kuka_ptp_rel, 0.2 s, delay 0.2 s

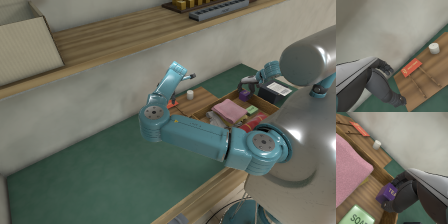R joints 77 62 -76 130 44 -77 69, 476 -227 79, 0 0 -100, 100 4 0, 41, tips 15 18 124, 21 74 126, 4 74 125. L joints 106 41 -92 96 63 -72 60, 615 194 173, 0 0 -100, -100 -1 0, 77, tips 15 -1 125, 21 -93 126, 4 -93 125. Torso joints 252. Base. Camera -86 609 794, 65 -38 -66, -55 -84 -6

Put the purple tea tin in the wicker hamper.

R: PTP_REL {A1 -1.04, A2 -0.18, A3 -0.44, A4 -0.40, A5 -1.35, A6 0.71, A7 0.36}
R: GRIP(26.5)
L: GRIP(77.2)
